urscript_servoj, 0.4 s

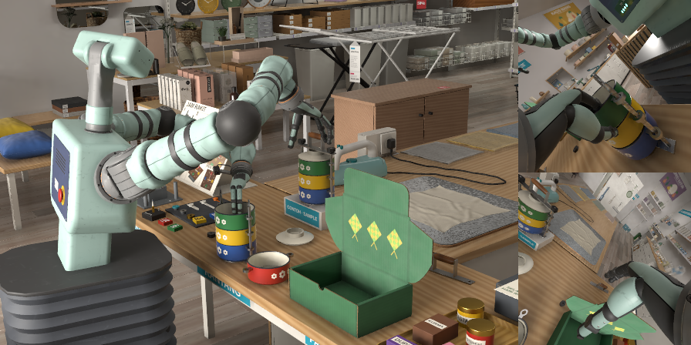R joints 120 80 -83 109 -118 91 -150, 519 -221 364, 0 0 -100, 100 0 0, 81, tips 13 -10 103, 18 89 104, 3 90 105. L joints 81 55 -81 95 -50 64 78, 425 50 115, -18 -32 -93, 37 85 -37, 15, tips 12 -25 105, 18 -52 106, 3 -52 105. Torso joints 221. Base. Camera -285 -1750 812, 38 88 -29, 91 -41 -4
servoj([2.0985, 1.4001, -1.4565, 1.9059, -2.0673, 1.5826, -2.6100]) # right
rq_move(0) # right
set_thumb([0.013, -0.010, 0.103]) # right
set_index([0.018, 0.089, 0.104]) # right
set_middle([0.003, 0.090, 0.105]) # right
servoj([1.4107, 0.9610, -1.4154, 1.6582, -0.8734, 1.1231, 1.3593]) # left
rq_move(209) # left
set_thumb([0.012, -0.025, 0.105]) # left
set_index([0.018, -0.052, 0.106]) # left
set_middle([0.003, -0.052, 0.105]) # left
set_torso([0.221])
set_base([0.000, 0.000, 0.0000])

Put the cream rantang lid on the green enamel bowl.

servoj([1.4248, 0.9704, -1.4106, 1.6677, -0.8698, 1.1288, 1.3715]) # left
rq_move(198) # left
set_thumb([0.012, -0.024, 0.105]) # left
set_index([0.018, -0.055, 0.106]) # left
set_middle([0.003, -0.055, 0.106]) # left
set_base([0.000, 0.000, 0.0006])
